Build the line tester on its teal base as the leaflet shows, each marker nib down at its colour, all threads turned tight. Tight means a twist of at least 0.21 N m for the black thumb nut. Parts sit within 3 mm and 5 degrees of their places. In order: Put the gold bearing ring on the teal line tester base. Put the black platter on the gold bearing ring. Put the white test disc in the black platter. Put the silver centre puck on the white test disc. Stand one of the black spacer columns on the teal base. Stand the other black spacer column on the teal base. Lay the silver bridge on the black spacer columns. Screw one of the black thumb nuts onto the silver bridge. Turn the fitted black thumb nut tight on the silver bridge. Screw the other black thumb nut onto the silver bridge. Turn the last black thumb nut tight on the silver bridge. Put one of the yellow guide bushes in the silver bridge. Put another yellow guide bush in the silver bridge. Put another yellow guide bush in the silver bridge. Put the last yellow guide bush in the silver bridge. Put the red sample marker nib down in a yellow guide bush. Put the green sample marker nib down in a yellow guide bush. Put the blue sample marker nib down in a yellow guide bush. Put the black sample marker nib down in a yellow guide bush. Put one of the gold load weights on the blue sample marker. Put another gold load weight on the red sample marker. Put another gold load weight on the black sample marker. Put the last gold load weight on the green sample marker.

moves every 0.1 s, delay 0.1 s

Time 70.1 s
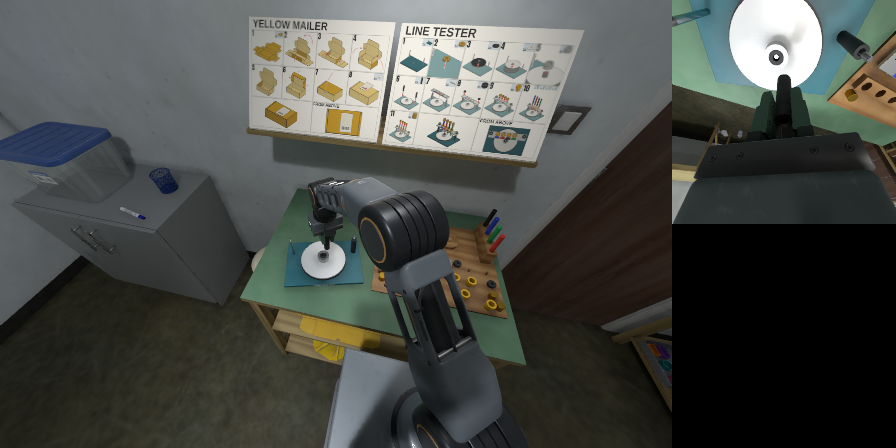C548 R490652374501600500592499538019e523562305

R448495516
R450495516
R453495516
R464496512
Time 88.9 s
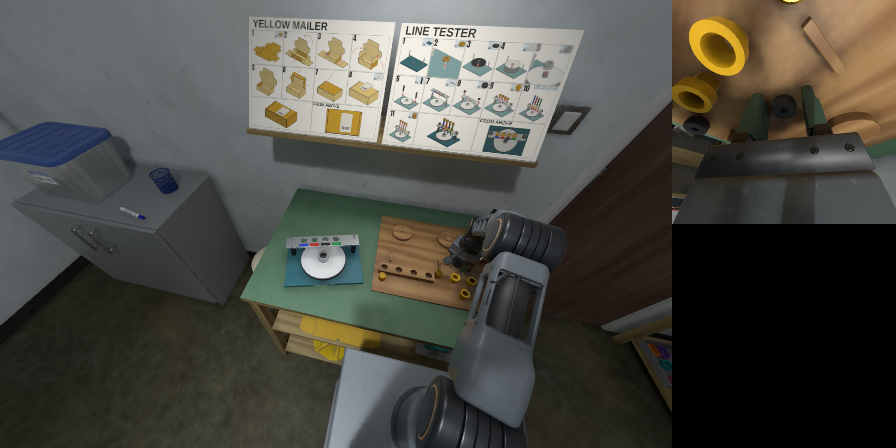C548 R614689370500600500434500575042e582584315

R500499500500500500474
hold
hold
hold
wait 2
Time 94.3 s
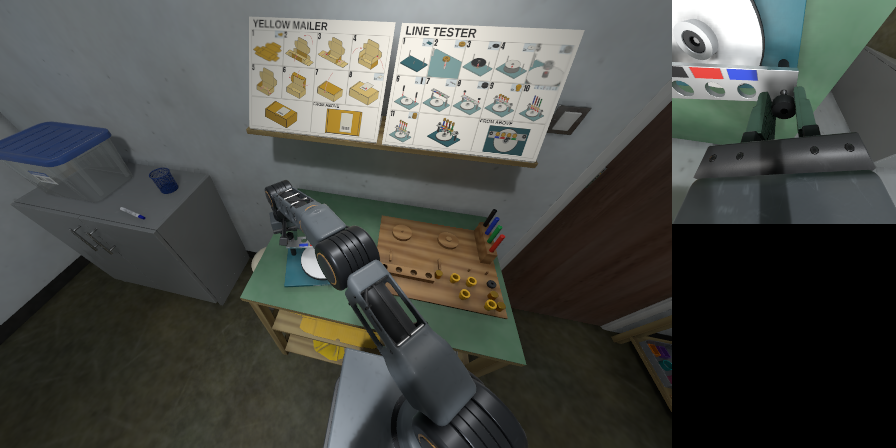C548 R459663383500600500404500472026e505593314

hold
hold
hold
hold
hold
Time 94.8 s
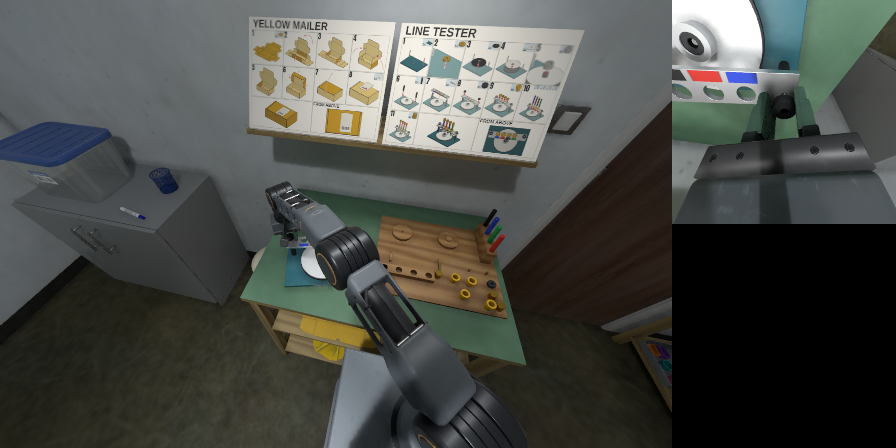C548 R460664383500600500404500472026e505594314

R500501500
R500503500
R500504500
R500503500
R501502500
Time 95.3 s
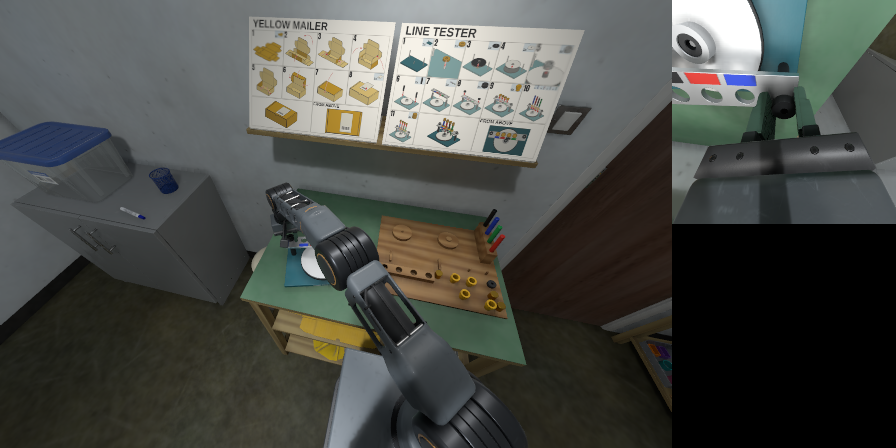C548 R460665383500600500404500472026e505594315

hold
hold
R500501500500518500500
R500500500500536500500
R500500500500549500500
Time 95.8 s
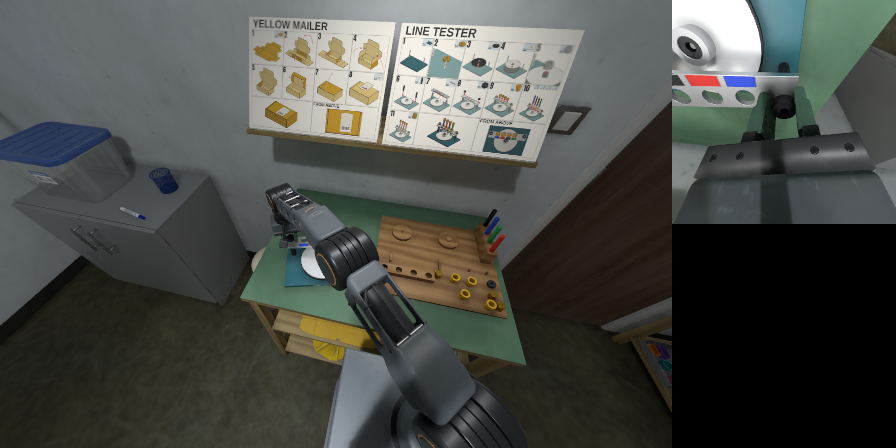C548 R459666383500600500402500481026e505594315

R500500500500555500500
R501500500500558499500
R501501500500558499500
R501501500500558499500
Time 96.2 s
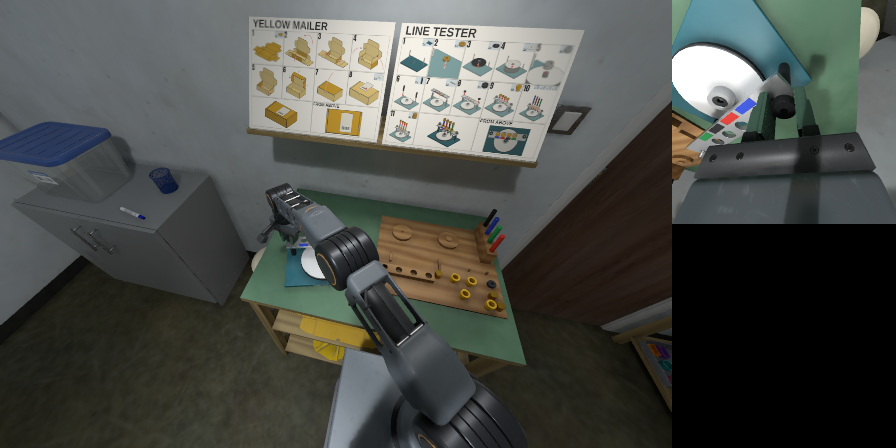C548 R459666383500600500416500554026e505594314

R501501500499558499500
R501501499499558499500
R501501499499558499500
R501501499499559499500
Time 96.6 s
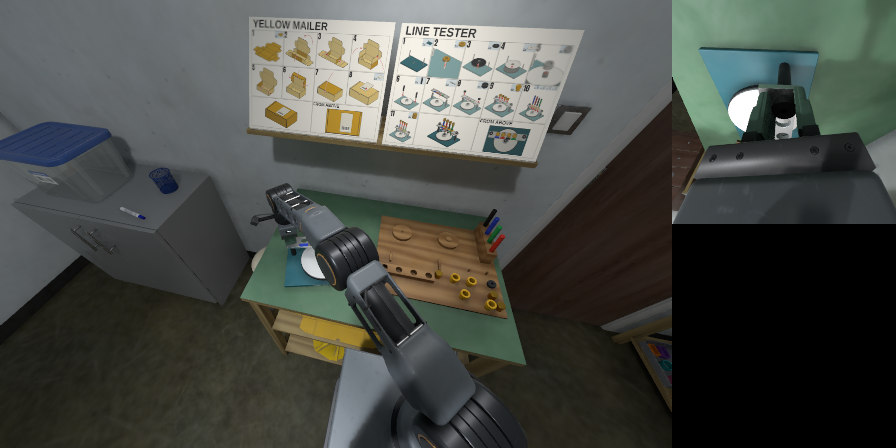C548 R459666383499600501484499599026e505594315

R501501499499559499500
R501501499499558499500
R501501499499558499500
R501501498499558499500
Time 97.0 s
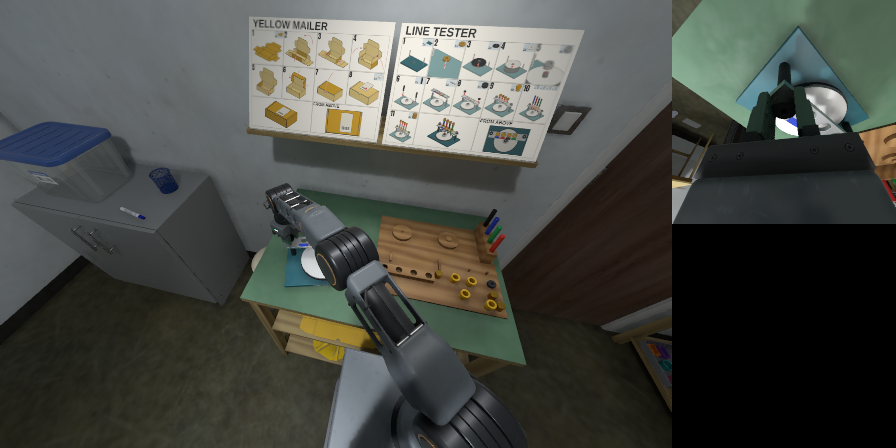C548 R459666383500600501563499578026e505594314

R501501498499558500500
R501501498499559500500
R501501498499559500500
R501501498499558500500
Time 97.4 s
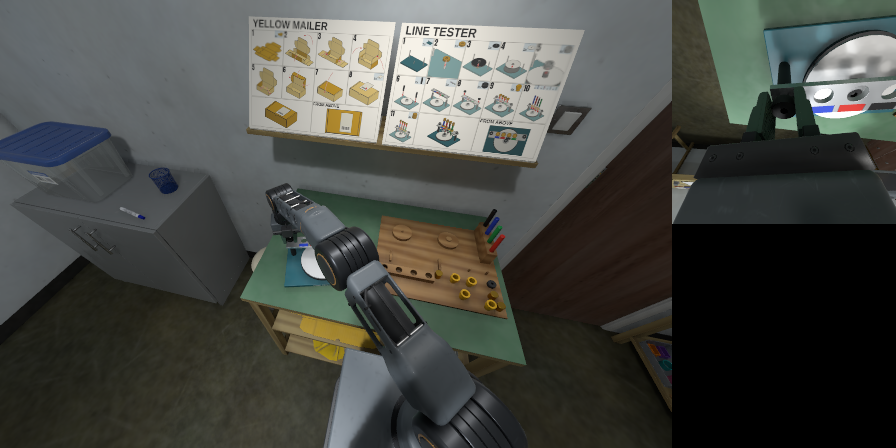C548 R459666383500600501600500504026e505594314

R501501498499558500500
R500501498499558500500
R500501498499558500500
R500501499499558500500
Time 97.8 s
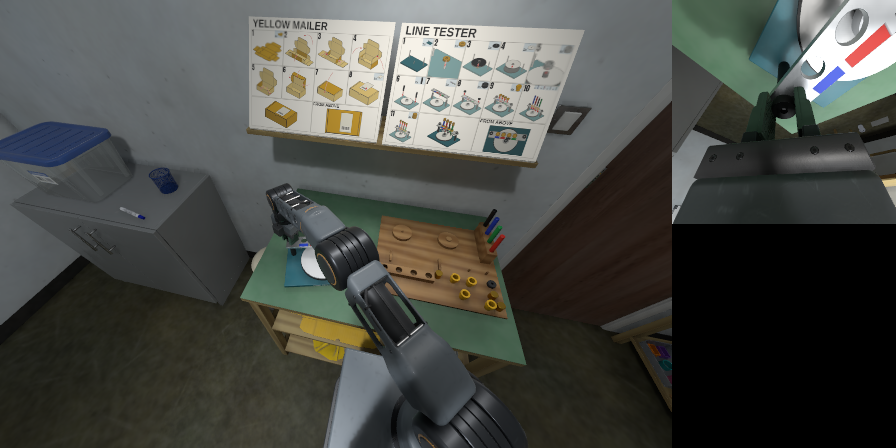C548 R460666383500600501569501428026e505594314

R500501499499558499500
R500501499499558499500
R500501499499557500500
R500501499499553500500
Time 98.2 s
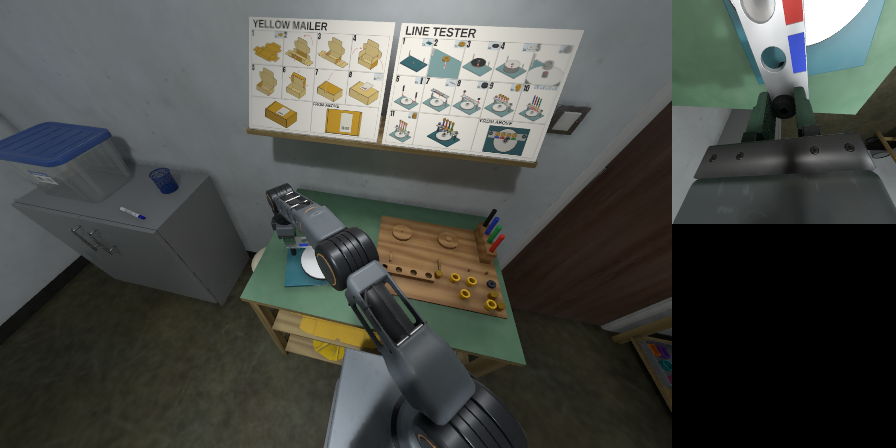C548 R459666383500600501493501400026e505594315

R500501499499544500500
R500501499499526500500
R500501499499510500500
hold
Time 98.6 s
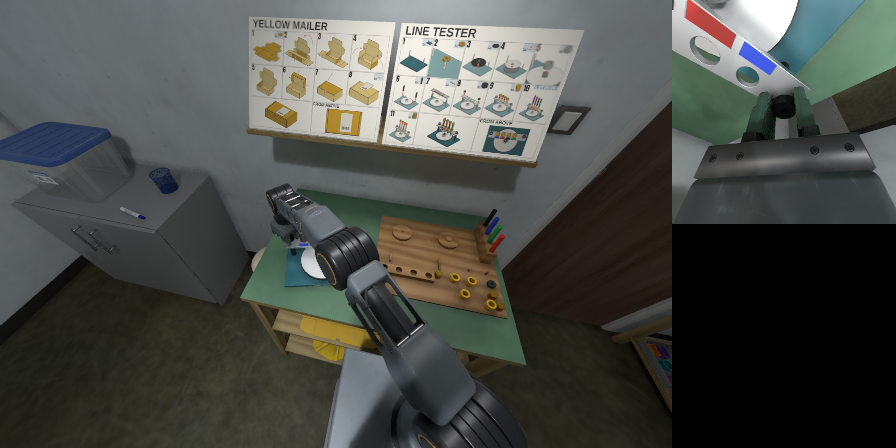C548 R460666383500600501437500422026e505594314

hold
R500501499499500500510
R500501499499500500508
hold
hold
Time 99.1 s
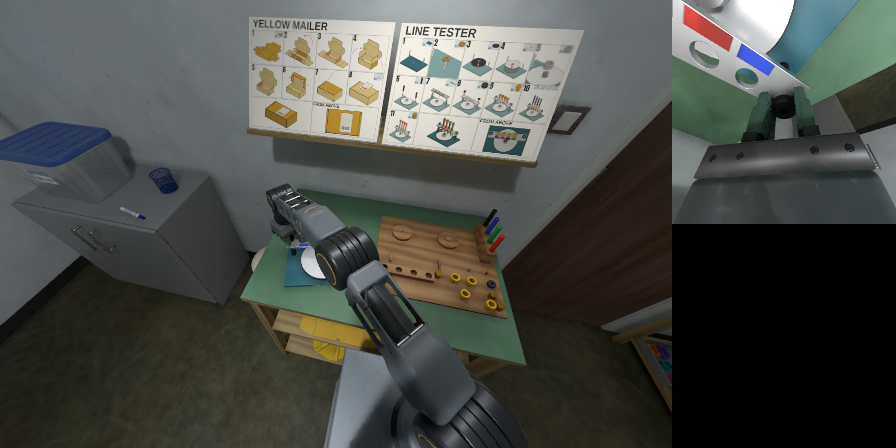C548 R459666383500600501435500424026e505594314

R500499501500496500500
R500499501500482500500
R500499500500465500500
R500500500500452501500
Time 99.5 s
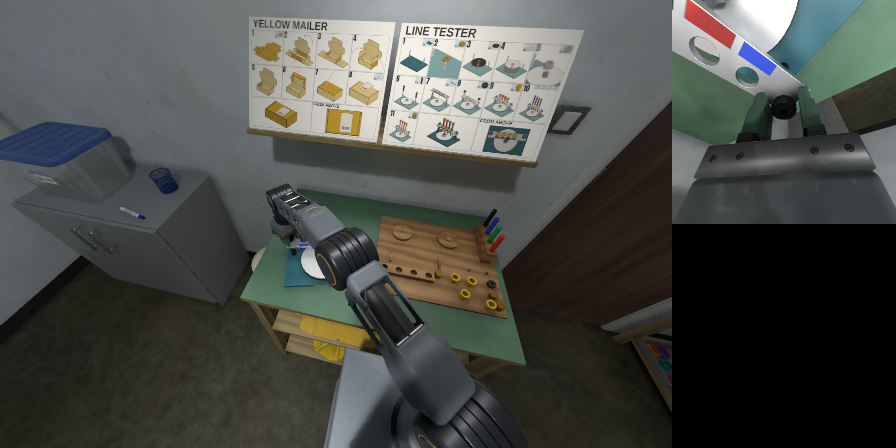C548 R459666383500600500443500418034e505594315

R500499500500446501500
R501500500500442500500
R500500500500441500500
R500500500500442501500
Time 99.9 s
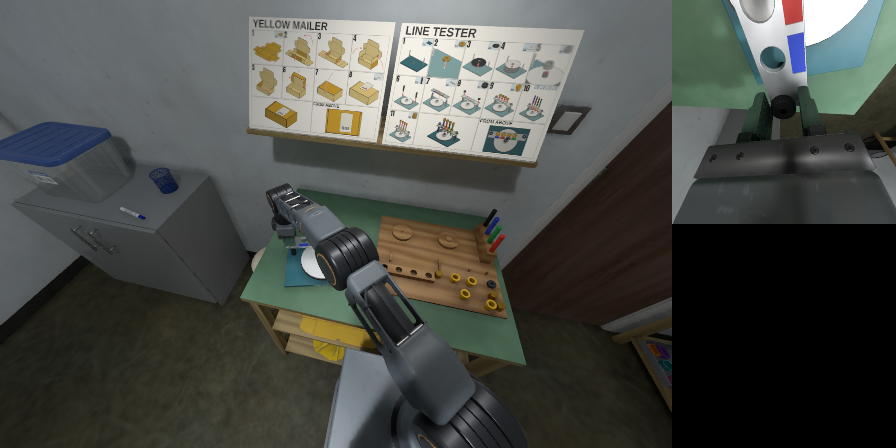C548 R460666383500600500515500401034e505594314

R500500500500442501500
R501499500500442501500
R500500500500442500500
R500500500500442500500
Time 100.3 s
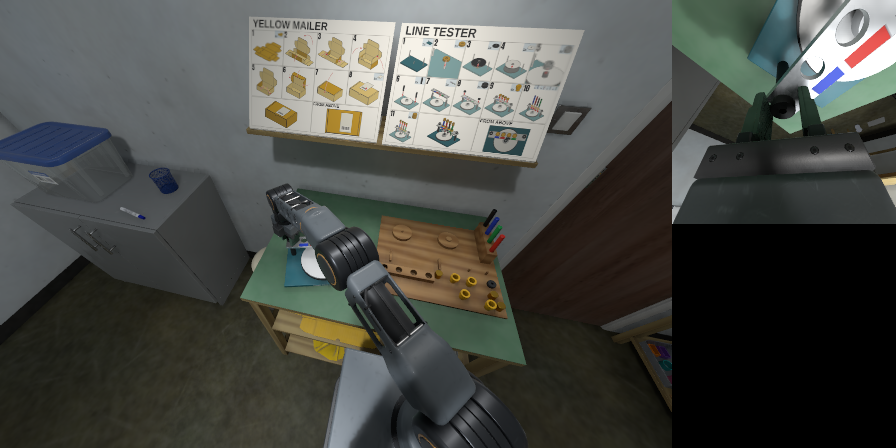C548 R460666383500600500584500446034e505594315

R500500500500442500500
R500499500500442501500
R500500500500442501500
R500500500500441501500
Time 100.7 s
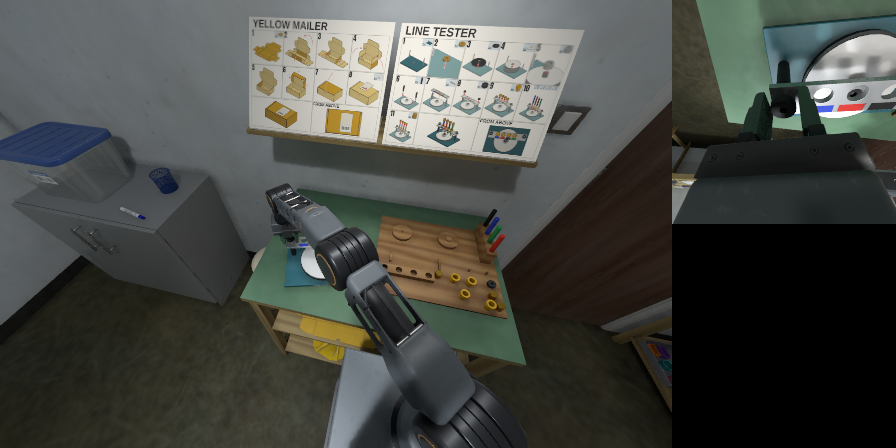C548 R459666383500600500596500526034e505594315

R500500500500441500500
R500500500500442500500
R500500500500442500500
R500500500500441501500
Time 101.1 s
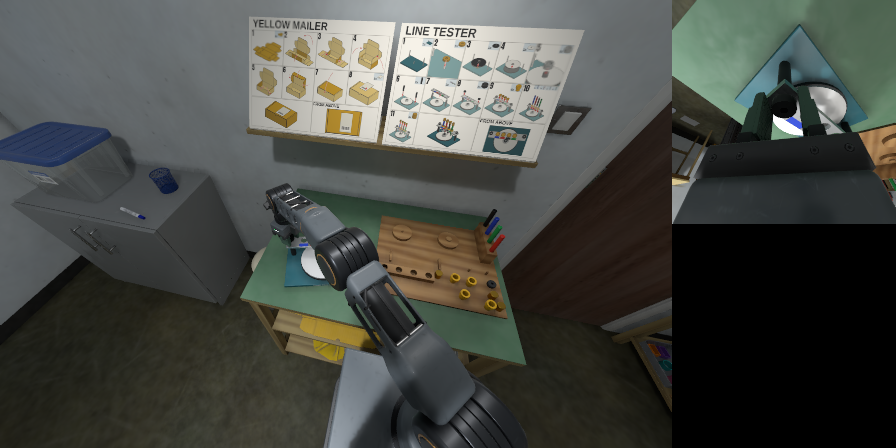C548 R459666383500600500544500590034e505595315

R501500500500442501500
R501500500500442501500
R500500500500442500500
R500500500500442500500
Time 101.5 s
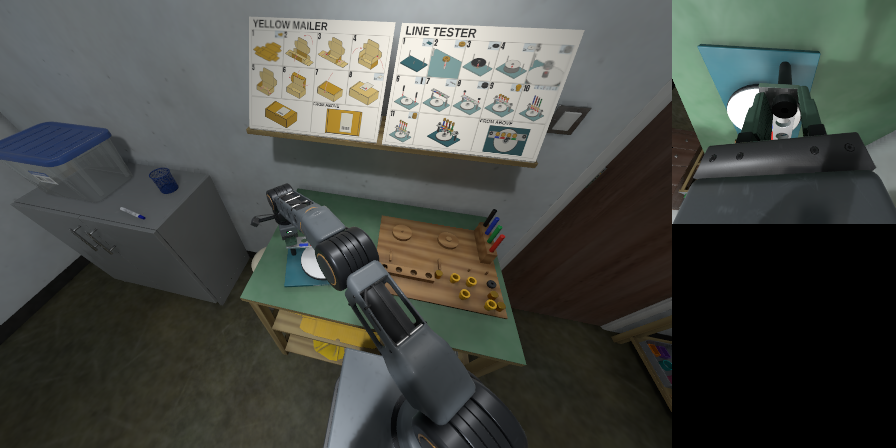C548 R460666383500600500462500592034e505594315

R500500500500441501500
R500500500500442501500
R500500500500443501500
R500500499500447501500
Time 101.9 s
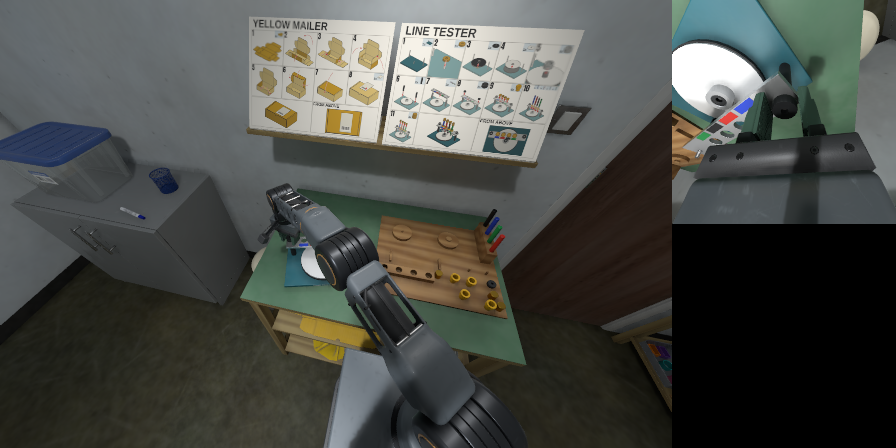C548 R460666383500600500406500533034e505595315

R500500500500455500482
R500499500501474500500
hold
R501500500500499500500
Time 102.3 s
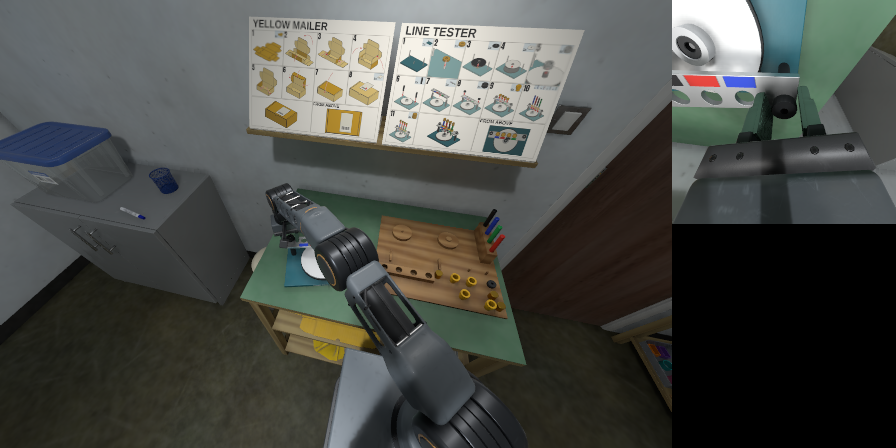C548 R459666383500600500404500472029e505594314

hold
hold
hold
hold
R500500500500517500500
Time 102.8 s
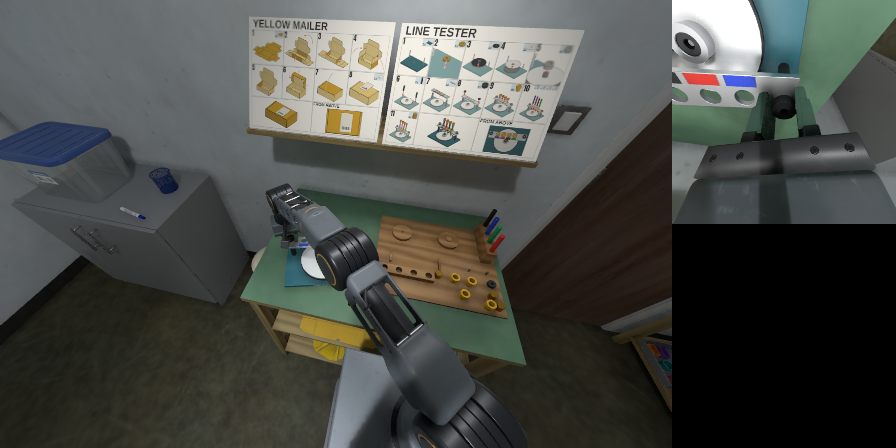C548 R460666383500600500404500471027e505594315

R500500500500536500500
R500500500500549500500
R501500500500555500500
R501500500500558499500
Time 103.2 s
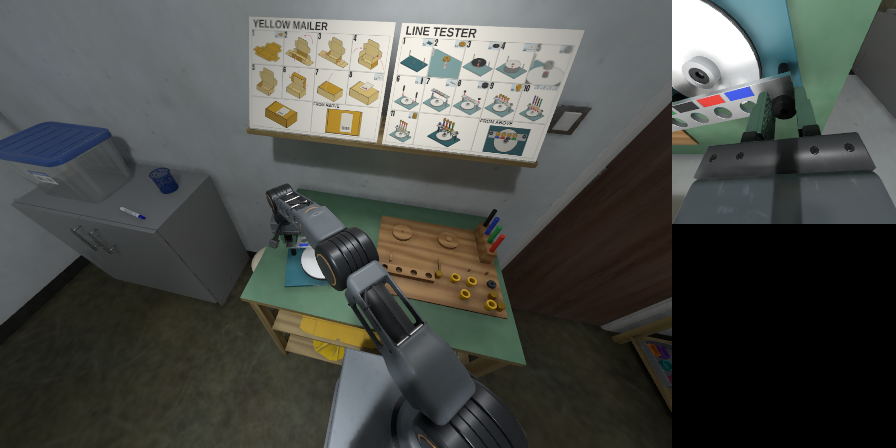C548 R459666383500600500401500513027e505594315

R501500500499558499500
R501500500500558499500
R501500500500558499500
R501500499499558499500
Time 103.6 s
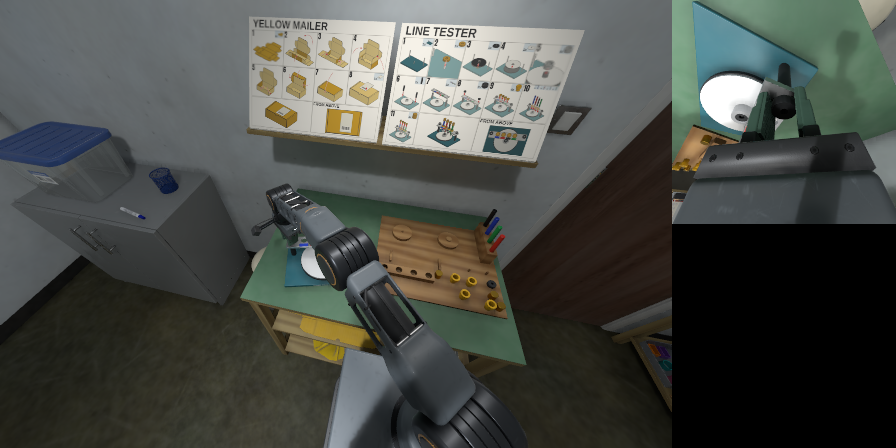C548 R459666383500600501444499583027e505594315

R501500499499558499500
R501500499499559499500
R501500499499559499500
R501500499499559499500
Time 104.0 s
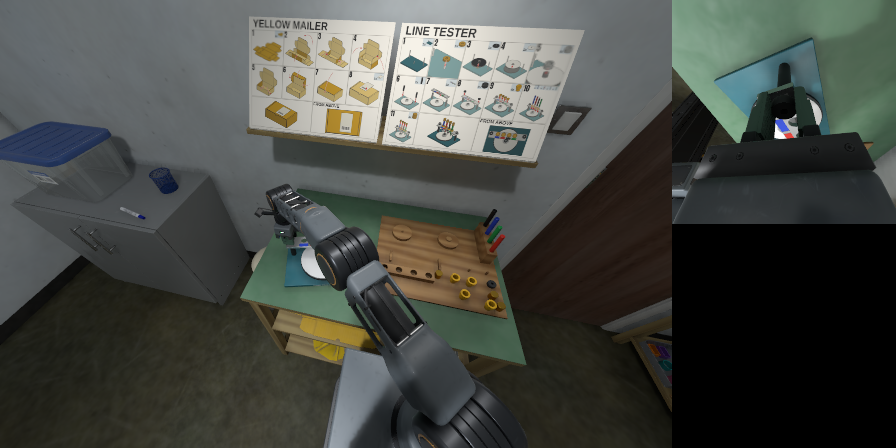C548 R459666383500600501525499597027e505594314

R501500499499558499500
R501500499499558500500
R501500499499558500500
R501500498499558500500
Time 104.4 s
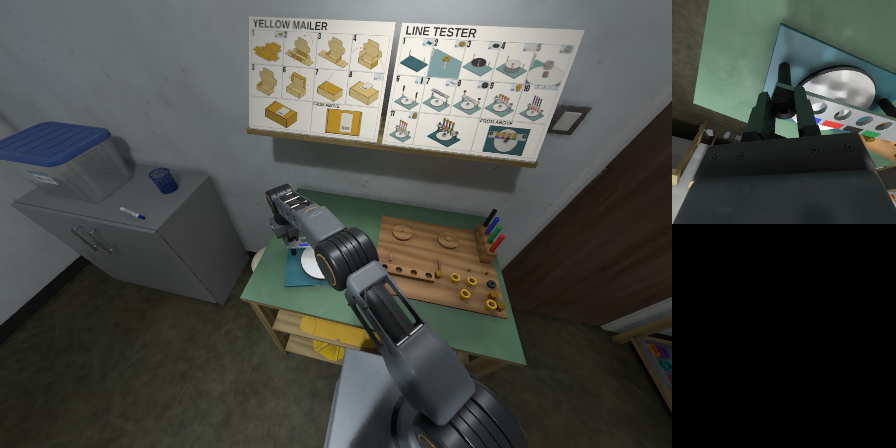C548 R459666383500600501589500545027e505594314

R501500498499558500500
R501500498499558500500
R501500498499559500500
R501500499499559500500
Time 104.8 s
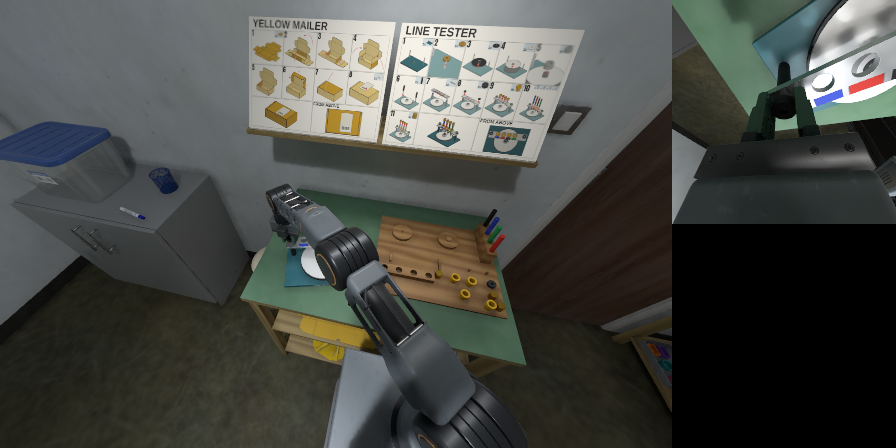C548 R460666383500600501593500464027e505594314

R500500499499559500500
R500500499499558500500
R500500499499559500500
R500500499499558500500
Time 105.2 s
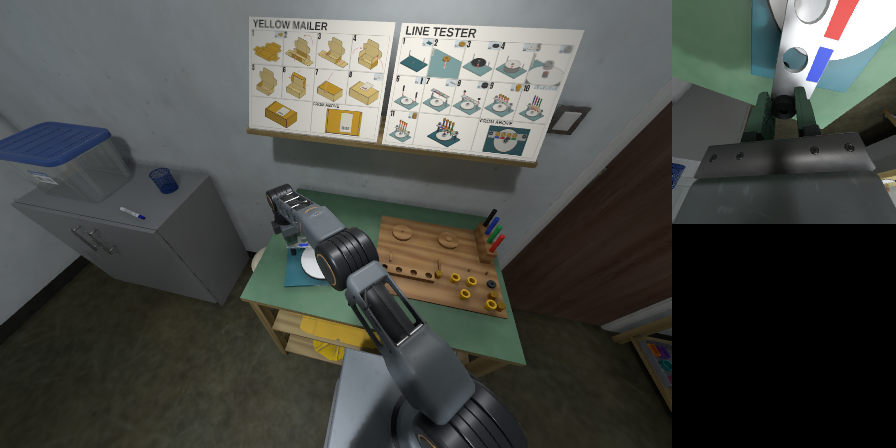C548 R459666383500600501535501406027e505594315

R500500499499557500500
R500500499499552500500
R500500499499545500500
R500500499499527500500
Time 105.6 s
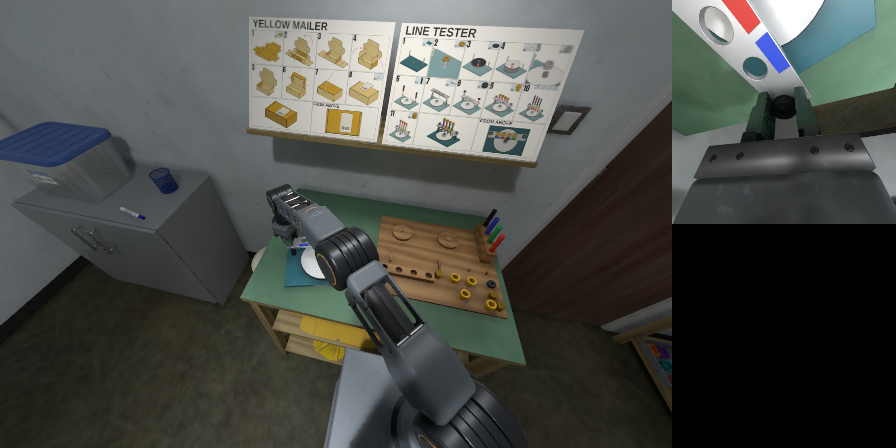C548 R460666383500600501456501410027e505594314

R500500499499510500500
hold
hold
R500500500499500500510
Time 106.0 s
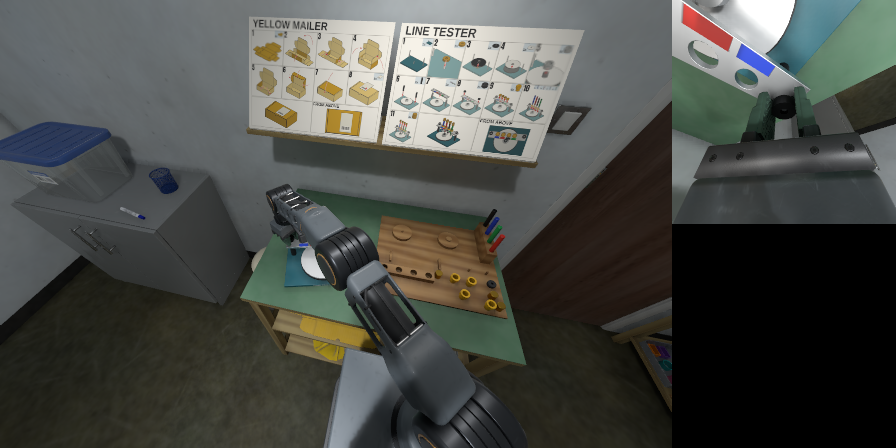C548 R459666383500600501436500423027e505594314

R500500500499500500507
hold
hold
hold
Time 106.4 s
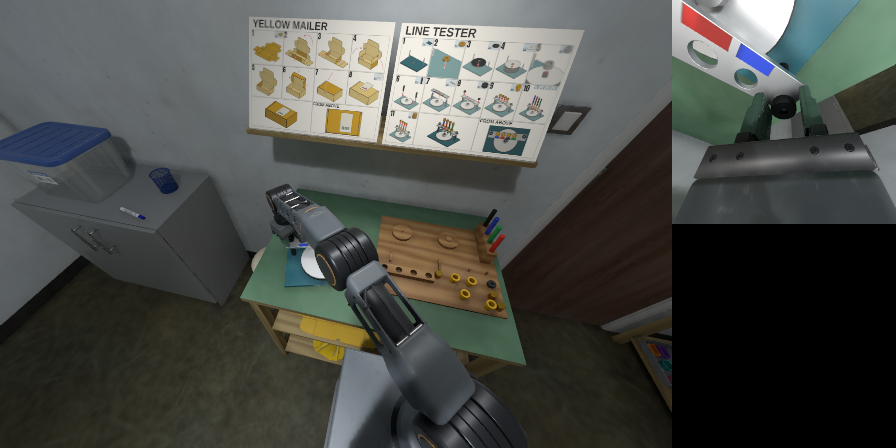C548 R459666383500600500436500423037e505595315

hold
R501500500500491500500
R501500500500474500500
R500500500500458500500
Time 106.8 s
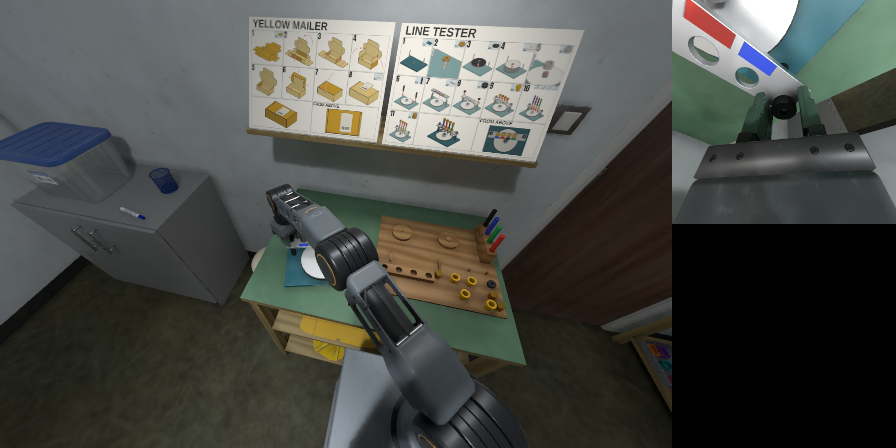C548 R460666383500600500443500418034e505595315

R500500500500448501500
R500501499500444501500
R501500500500442501500
R500500500500441501500
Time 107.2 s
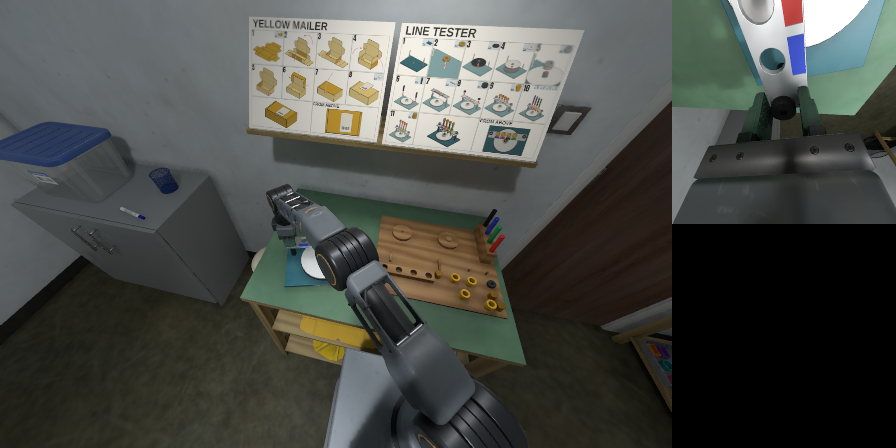C548 R460667383500600500515500401034e505595315

R500500500500441501500
R500500500500442500500
R500499500501442500500
R500500500500441501500
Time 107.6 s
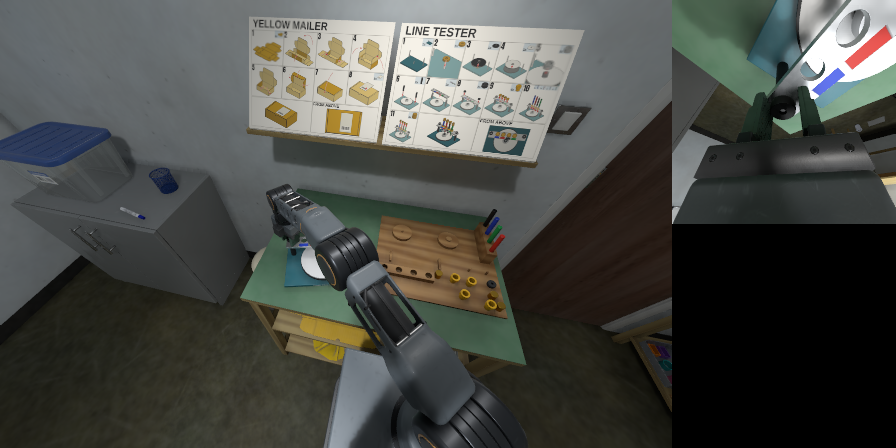C548 R460667383500600500584500446034e505595315

R500500500500442501500
R500500500500442500500
R500499500500442500500
R500500500500442501500
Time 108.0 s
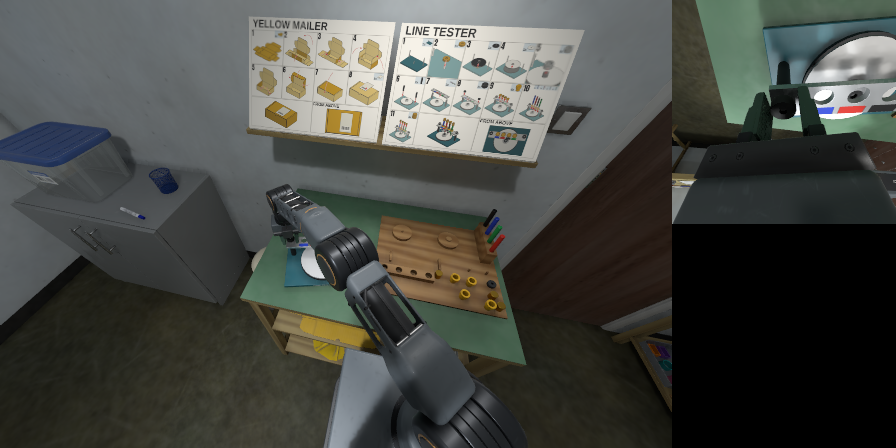C548 R460667383500600500596500527034e505595315

R501500500500442501500
R501500500500442500500
R500499500500442500500
R499500500500442501500
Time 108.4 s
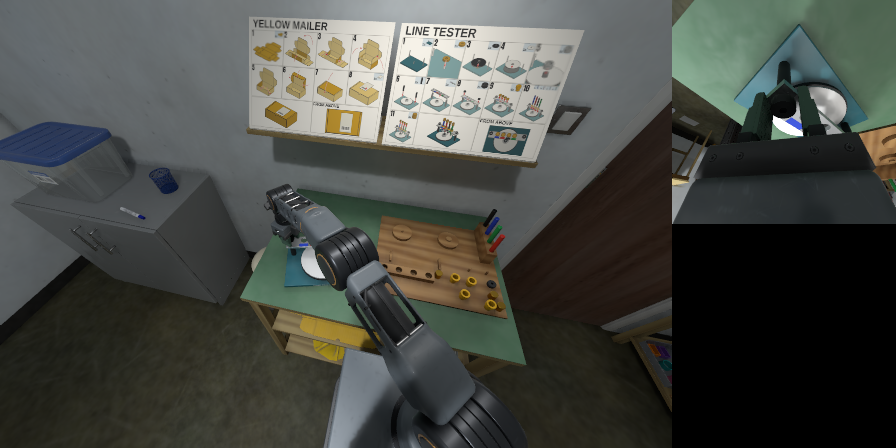C548 R460667383500600500544500590034e505594315

R500500500500441501500
R501500500500441500500
R500500500500441500500
R500500500500442501500
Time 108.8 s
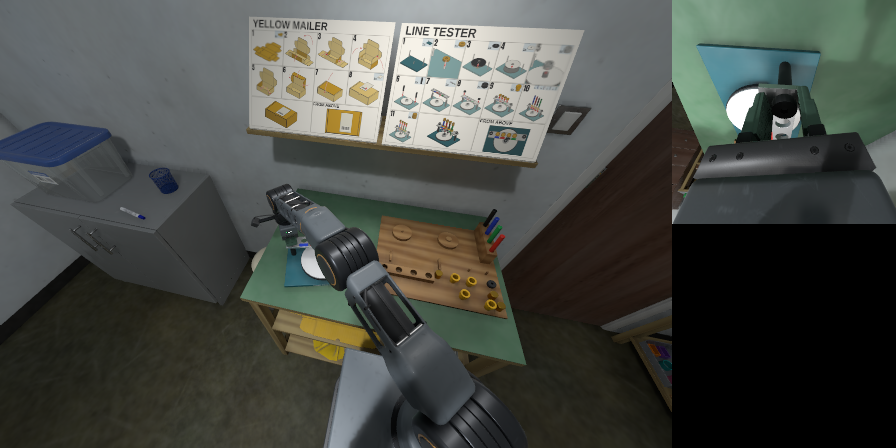C548 R460666383500600500461500592034e505595315

R500500499500442501500
R500500500500442501500
R500500500500442501500
R500500500500445501500
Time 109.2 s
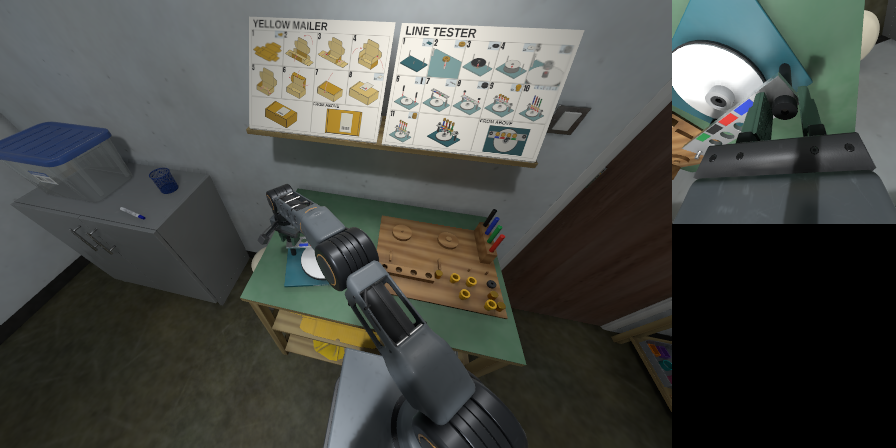C548 R459667383500600500405500532034e505595315

R501499500501451500500
R500499500501464500482
R500500500500483500500
hold
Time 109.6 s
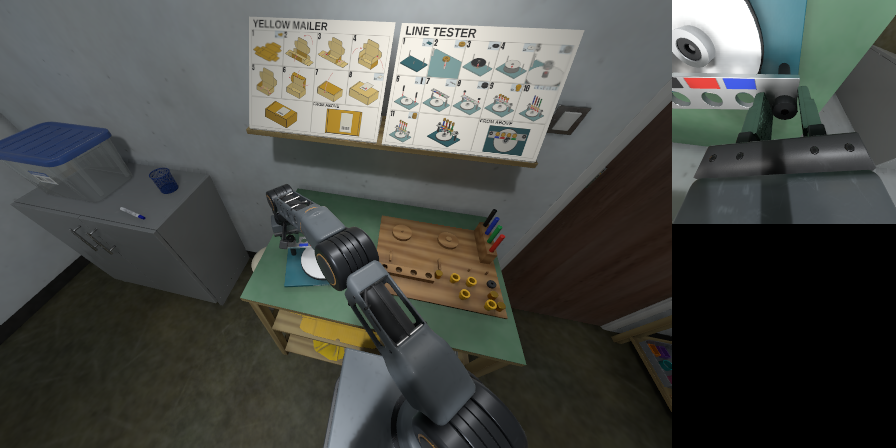C548 R460666383500600500404500472034e505594315

hold
hold
R501500500500500500500
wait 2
R500500500500518500500
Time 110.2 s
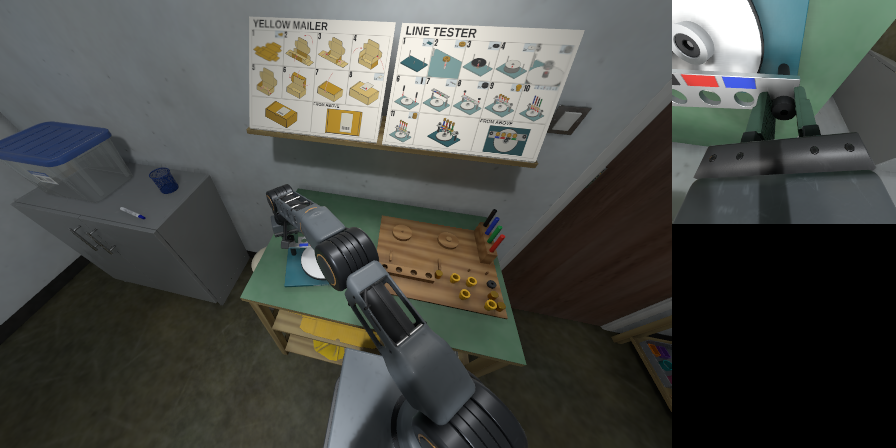C548 R460667383500600500404500471026e505594315

R500500500500536500500
R501500500500549500500
R501500500500555499500
R501500500500558499500
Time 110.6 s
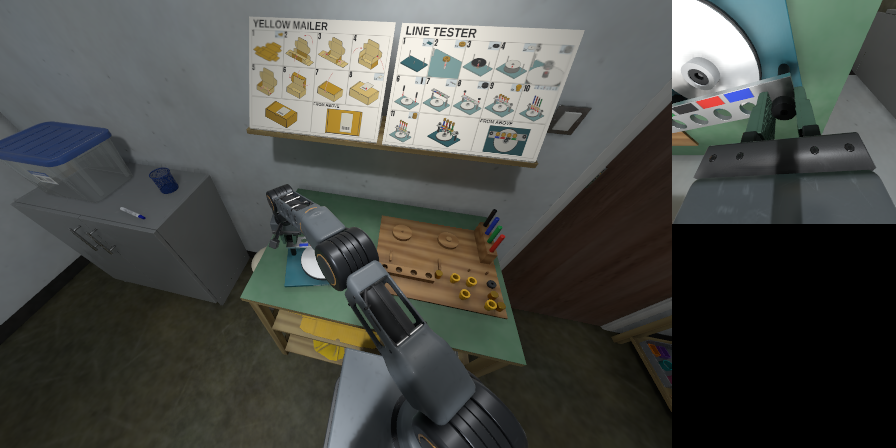C548 R459667383500600500401500514026e505594315

R501500500500558499500
R501500500499558499500
R502500500499559499500
R502500500499558499500
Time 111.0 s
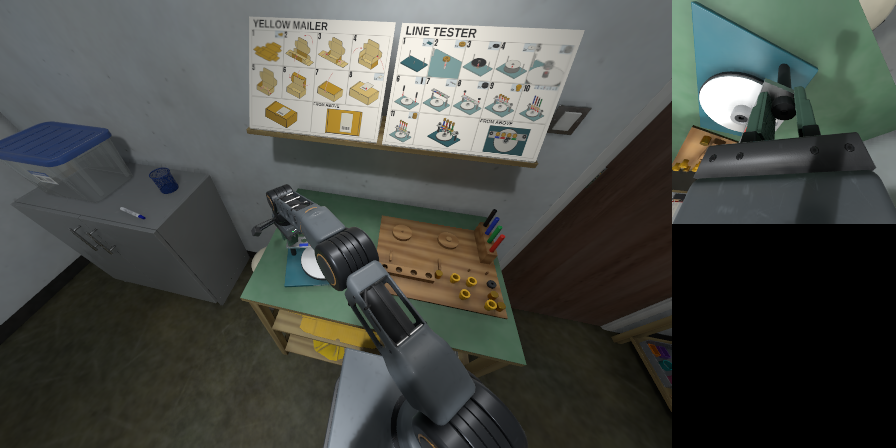C548 R459667383499600501444499583026e505594315

R502500499499558499500
R502500499499558499500
R502500499499558499500
R502500499499558499500
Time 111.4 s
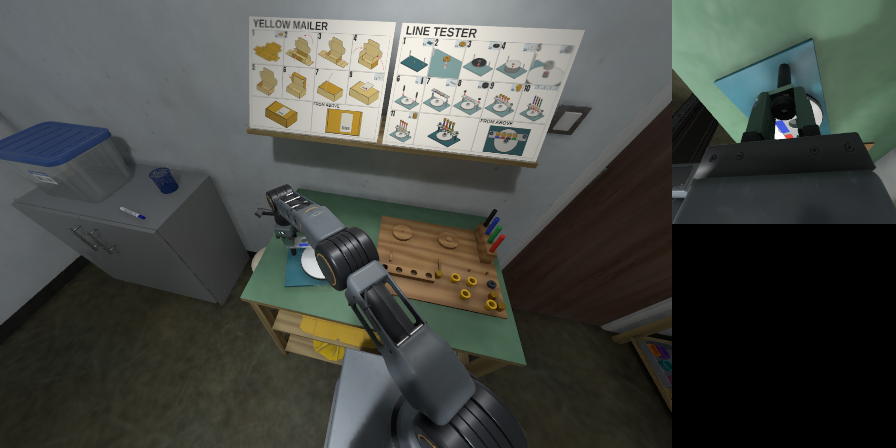C548 R459667383499600501525499597026e505594314

R502500499498558499500
R502500498499559499500
R502500498499559500500
R501500498499558500500
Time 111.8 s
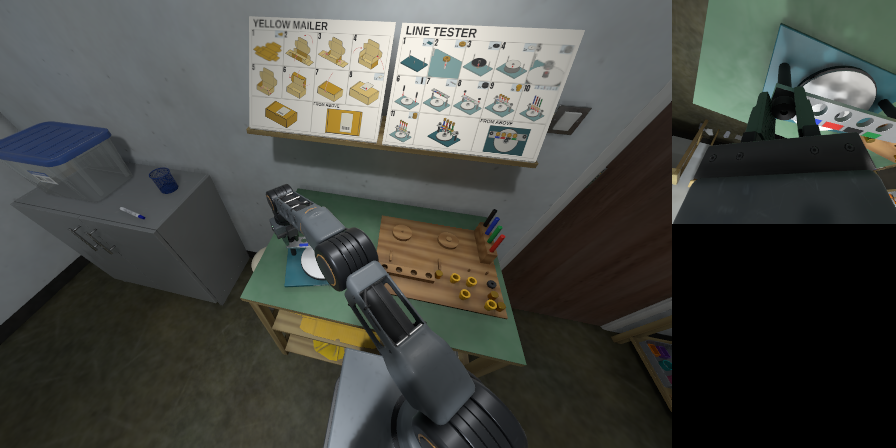C548 R459667383500600501589500545026e505595314

R501500498499558499500
R501500498499558499500
R501500498499559499500
R501500498499558499500
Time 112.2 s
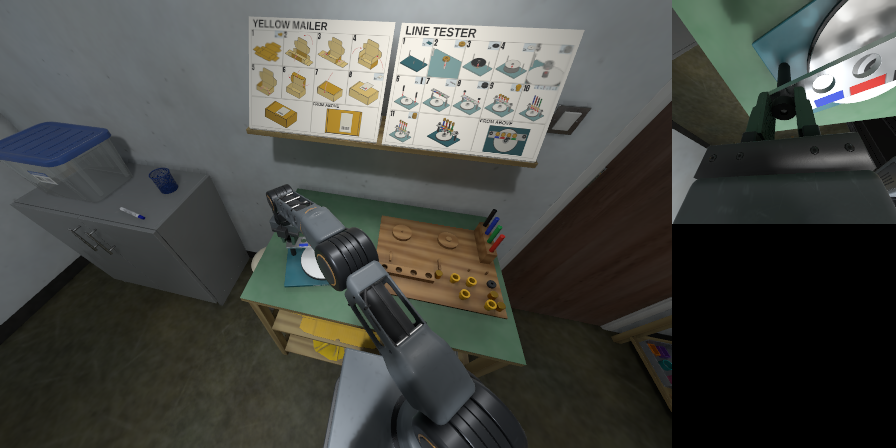C548 R459667383500600501593500463026e505595315

R501500499499559499500
R501500499499558499500
R500500499499558499500
R500500499499558499500
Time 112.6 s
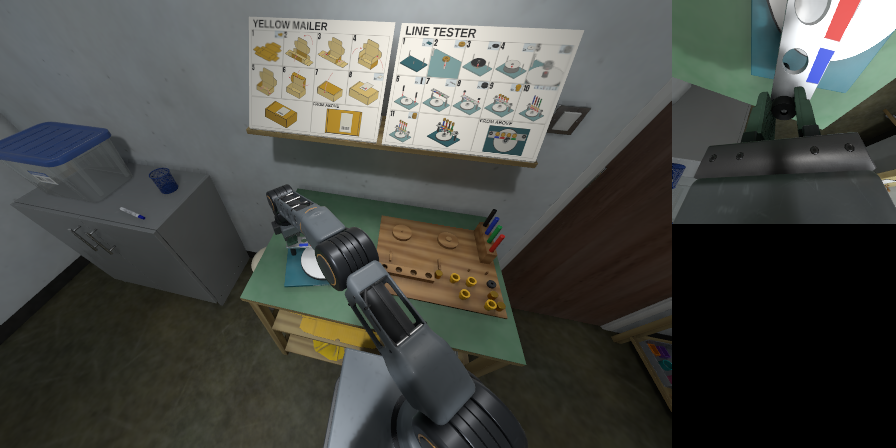C548 R460667383500600501534501406026e505594315

R500500499499557500500
R500500499499553500500
R500500499499545500500
R500500500499526500500
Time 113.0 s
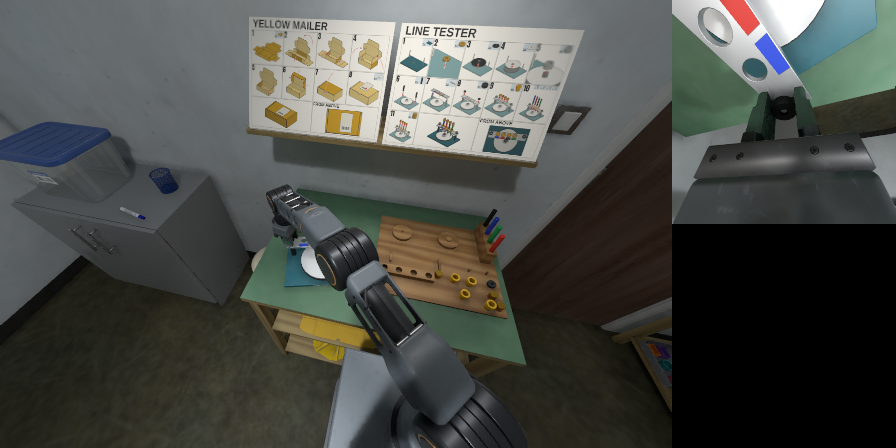C548 R460667383500600500455500411026e505594315

R500500500499510500500
hold
hold
R500500500500500500510
